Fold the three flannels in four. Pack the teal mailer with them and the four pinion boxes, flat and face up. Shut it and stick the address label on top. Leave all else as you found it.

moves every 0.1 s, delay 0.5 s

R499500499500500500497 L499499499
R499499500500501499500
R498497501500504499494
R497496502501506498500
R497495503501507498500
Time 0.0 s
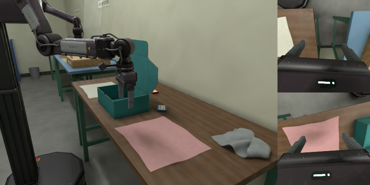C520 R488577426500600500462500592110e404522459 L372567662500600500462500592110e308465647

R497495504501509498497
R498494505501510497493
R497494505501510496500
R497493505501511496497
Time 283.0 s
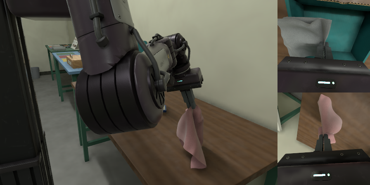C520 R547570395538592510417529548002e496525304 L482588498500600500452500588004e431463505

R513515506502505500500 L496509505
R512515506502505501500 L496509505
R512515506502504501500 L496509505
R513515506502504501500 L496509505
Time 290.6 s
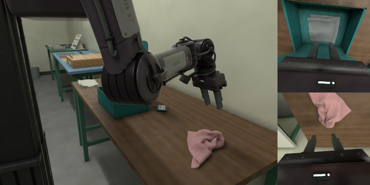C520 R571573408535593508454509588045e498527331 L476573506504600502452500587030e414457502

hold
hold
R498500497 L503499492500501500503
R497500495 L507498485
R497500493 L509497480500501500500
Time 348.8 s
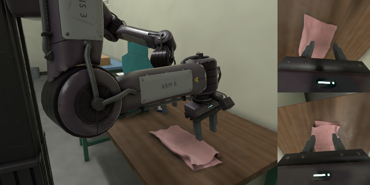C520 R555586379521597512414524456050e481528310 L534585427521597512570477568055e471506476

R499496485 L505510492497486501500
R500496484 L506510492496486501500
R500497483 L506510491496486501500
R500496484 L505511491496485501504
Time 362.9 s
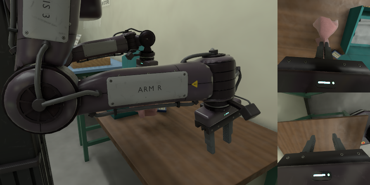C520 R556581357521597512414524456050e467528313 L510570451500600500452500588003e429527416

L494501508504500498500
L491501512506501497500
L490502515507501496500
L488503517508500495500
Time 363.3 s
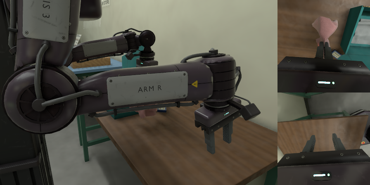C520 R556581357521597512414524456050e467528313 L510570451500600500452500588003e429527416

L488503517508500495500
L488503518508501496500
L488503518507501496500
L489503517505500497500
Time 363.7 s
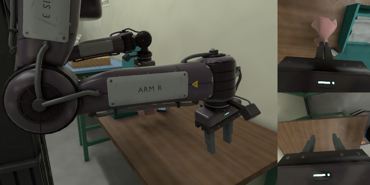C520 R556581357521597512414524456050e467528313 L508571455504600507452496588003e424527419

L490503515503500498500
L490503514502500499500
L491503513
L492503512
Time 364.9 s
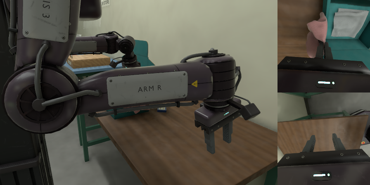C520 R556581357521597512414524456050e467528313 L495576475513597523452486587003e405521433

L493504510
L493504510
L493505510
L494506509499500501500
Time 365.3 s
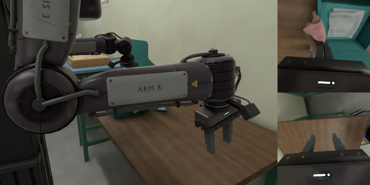C520 R556581357521597512414524456050e467528313 L493578481513597523452486587003e406522430

L494507509
L494507509499500501500
L494507509499500501500
L494508508498499501500
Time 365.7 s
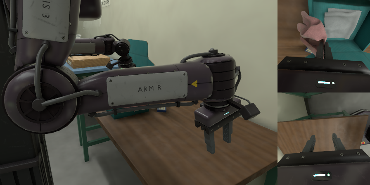C520 R556581357521597512414524456050e467528313 L490580486513597523452486587003e407522429

L494509508498499501500
L494509507498500501500
L495508507498500502500
L495508508
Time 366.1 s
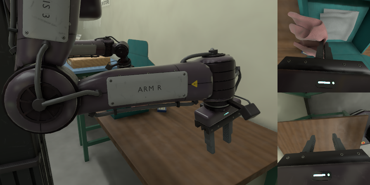C520 R556581357521597512414524456050e467528313 L488583490512597521453487587003e409523429

L495508507498500501500
L494508508498500501500
L494509507498499501500
L495508508499499501500
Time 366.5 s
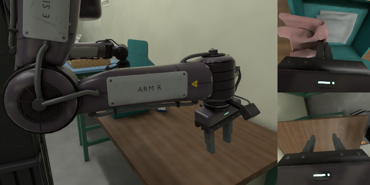C520 R556581357521597512414524456050e467528313 L485588494510598517452489587003e413525429

L495509507499500501500
L495509507498500501500
L495509507498500501500
L495509507498500502500
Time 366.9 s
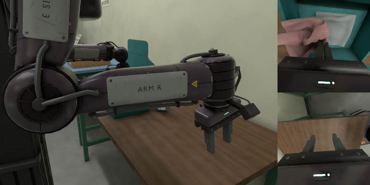C520 R556581357521597512414524456050e467528313 L483592497508599514452491587003e417526430

L495508507
L495508507499500501500
L494508507498500501500
L494508508
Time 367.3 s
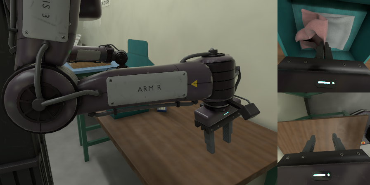C520 R556581357521597512414524456050e467528313 L482596500506599512452493587003e419527433

L494508508499500499500
L493508509499500499500
L493507510498500499500
L493507510
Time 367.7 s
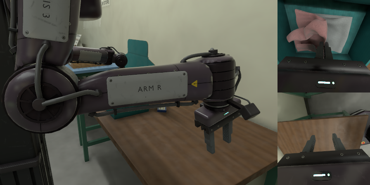C520 R556581357521597512414524456050e467528313 L479600504504600509452494587003e421527437

L494507510499500499500
L494507509
L494506508499500499500
L495504507
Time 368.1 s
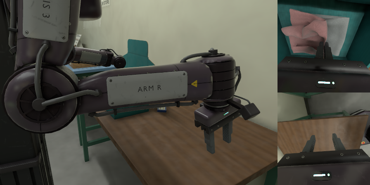C520 R556581357521597512414524456050e467528313 L477604509505600506452497588003e422527440

L496502505
L498501502
L499500500
hold
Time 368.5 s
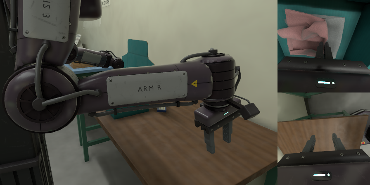C520 R556581357521597512414524456050e467528313 L475608513506600504452499588003e423527445

hold
hold
hold
L499499499500500500510
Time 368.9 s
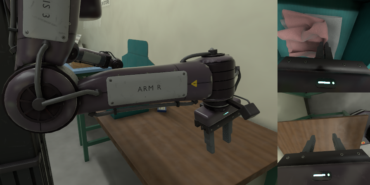C520 R556581357521597512414524456050e467528313 L473609515506600504452500588003e424526447

L499499499500500500505
L500499499500500500508
hold
hold
L499499499
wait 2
L499499499500500500505
hold
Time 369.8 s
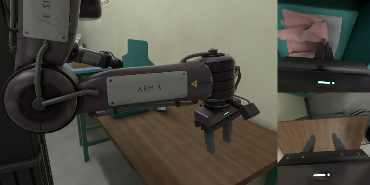C520 R556581357521597512414524456050e467528313 L473609515506600503452500588006e424526447

L500498499
L498498502
L496498505
L495497507
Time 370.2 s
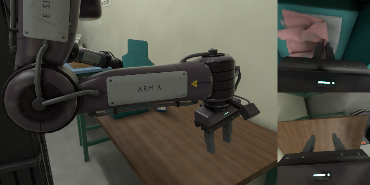C520 R556581357521597512414524456050e467528313 L473609515506600503452500588011e424526447

L495497508
L495497508
L495497507
L495497506
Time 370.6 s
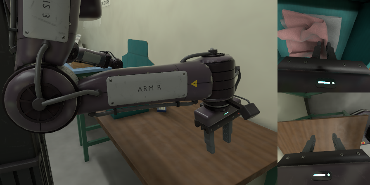C520 R556581357521597512414524456050e467528313 L473609516506600503452500588016e424526447

L496497506
L497497504
L497495502
L498487500
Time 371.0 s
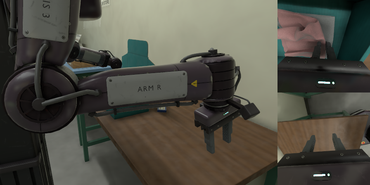C520 R556581357521597512414524456050e467528313 L471608520506600503452500588016e424526450

L500479499
L499474499
L499473499500500500506
L502477496
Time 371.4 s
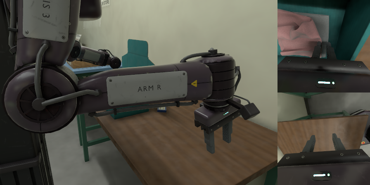C520 R556581357521597512414524456050e467528313 L469607523506600503452500588016e425525452

L505481493501500499512e510503495
L508485489502500499500e506503490
L510486486503500499518
L512487484503500499500
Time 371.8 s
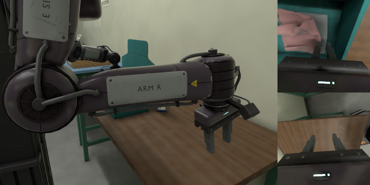C520 R556581357521597512414524456050e467528313 L469599523506600504452500588016e427526450

L512489484503500499506
L511491486503500499500
L508493489502500499500
L504496494501500499500
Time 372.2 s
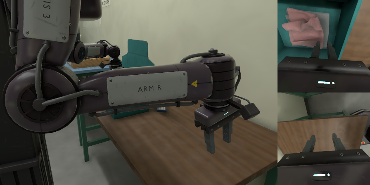C520 R556581357521597512414524456050e467528313 L471591521507600505452499588027e431528446

hold
hold
L501504497499500500503
L504509494499500500504
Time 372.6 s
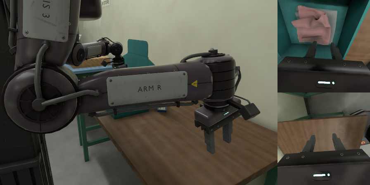C520 R556581357521597512414524456050e467528313 L476586514509599510452495587040e432529439

L505513491498500501500
L506515490498500501506
L508517489498500501500
L508519488497500501500
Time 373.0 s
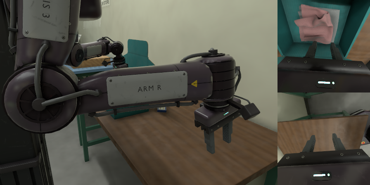C520 R556581357521597512414524456050e467528313 L478585513510599511452495587040e432529437

L508519489497500501500
L507518491498500501504
L504517492
L502516494499500500500
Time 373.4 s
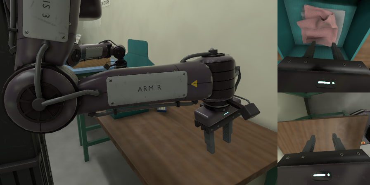C520 R556581357521597512414524456050e467528313 L480591510508599508452497588046e428529438

L501515497
L501513499
L500512499
L499512499
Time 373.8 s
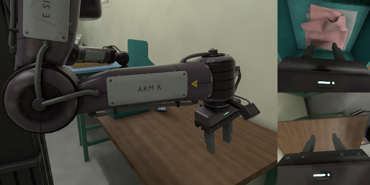C520 R556581357521597512414524456050e467528313 L484600505506600504452500588050e426528441

L499509499
L499505499
L499502498
L498501498
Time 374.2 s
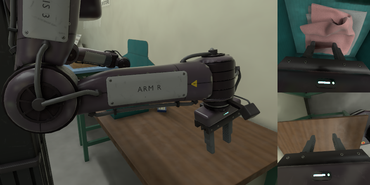C520 R556581357521597512414524456050e467528313 L485607504506600503452500588050e424527444

L496500498
L494499497
L492499495
L492499494
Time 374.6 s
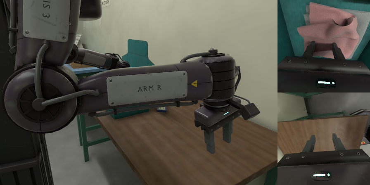C520 R556581357521597512414524456050e467528313 L485611504506600503452500588050e424527445

L491499494
L490499494
L489499493
L489499493
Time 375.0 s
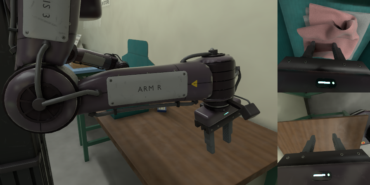C520 R556581357521597512414524456050e467528313 L483612503506600503452500588050e422526445

L489500493
L489500493
L489500493
L489499494
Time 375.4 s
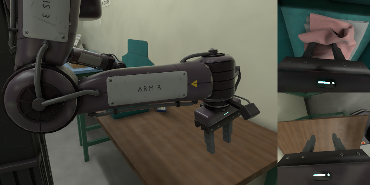C520 R556581357521597512414524456050e467528313 L479612501506600503452500588050e419526442

L490499494
L491499494
L492499495
L493500496
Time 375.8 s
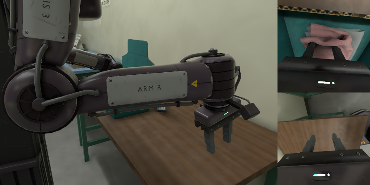C520 R556581357521597512414524456050e467528313 L474612498506600503452500588050e415525439

L494500496
L495498497
L497494498
L498489499
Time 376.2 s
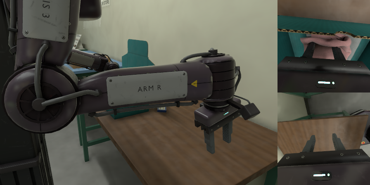C520 R556581357521597512414524456050e467528313 L470611496506600503452500588050e412524437

L498483499
L498480500
L499479502501500500500
L500479505
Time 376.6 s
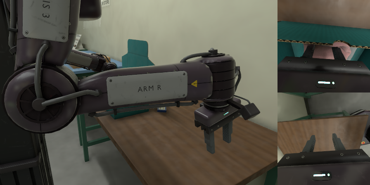C520 R556581357521597512414524456050e467528313 L468611495506600503452500588050e410524435

L501478507501500499500
L502478510502500499500
L503478511502500499500
L503477512503500499500
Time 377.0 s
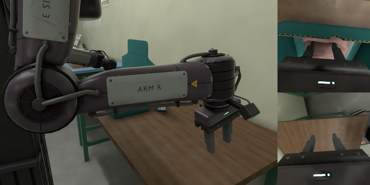C520 R556581357521597512414524456050e468528313 L467605495506600503452500588050e411524432

L503479513503500499500e523506501
L502481511502500499500e530507498
L502484509502500499500e529506498
L502488507e524504499
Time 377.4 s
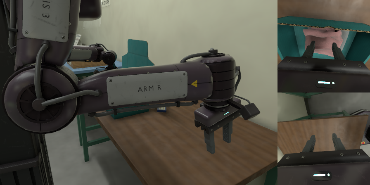C520 R556581357521597512414524456050e468528313 L468595498507600506452499587050e416526431

L501493503e514502500
Le504501501
hold
hold
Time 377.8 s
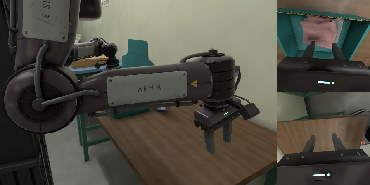C520 R556581357521597512414524456050e467528313 L469586504509599510452496587050e426529430

L501505498e492500499
L503511496499500500500e485499498
L503516493498500501500e483498499
L504519492498500501500e482497502
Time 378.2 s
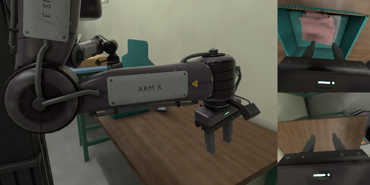C520 R556581357521597512414524456050e467528313 L470583506510599511452495587050e433529430

L505521491498500501500e481496505
L506522491498500501500
L505523492498500501500
L504523492498500500500
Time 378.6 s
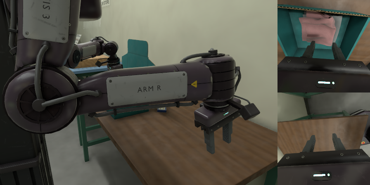C520 R556581357521597512414524456050e467528313 L471585505509599510452496587050e430529430

L503521494498500500500
L502518496
L500515498
L499513499
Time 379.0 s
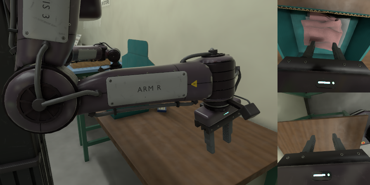C520 R556580357521597512414524456050e467528313 L473595501507600506452498587050e422528432

L500512499
L500512499
L499508500
L499505499
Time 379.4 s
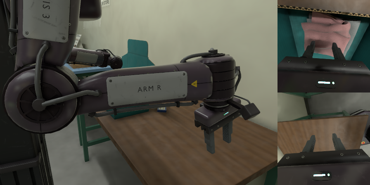C520 R556581357521597512414524456050e467528313 L475605499506600503452500588050e418527435

L501502499
L502500500
L503500501
L505500502
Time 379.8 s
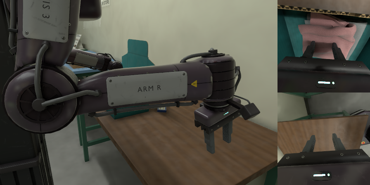C520 R556581357521597512414524456050e467528313 L475611499506600503452500587050e417526438

L507499504
L508499504
L508500504
L508500504
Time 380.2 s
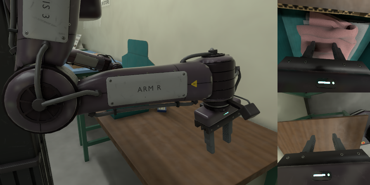C520 R556581357521597512414524456050e467528313 L475612499506600503452500588050e417526439

L508499505
L507500504
L506500503
L506499503
